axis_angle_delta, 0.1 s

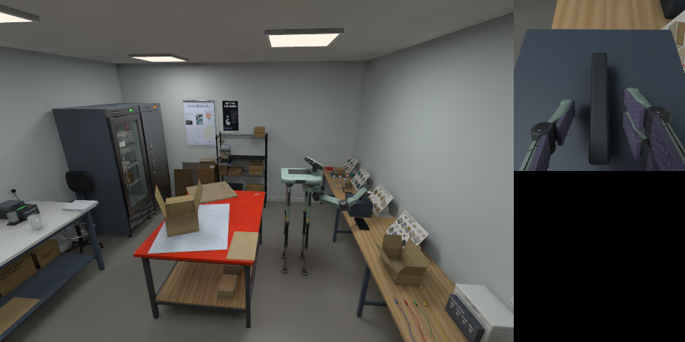R 731 61 1021, 2 66 -75, 100 -3 0, 52. Base. Camera -295 -2616 2255, -8 94 -33, 100 8 0

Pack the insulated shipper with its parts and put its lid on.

position: -0.1 -1.7 2.8; rotation: -0.98 -0.21 0.01 0.3; gripper: 8.9
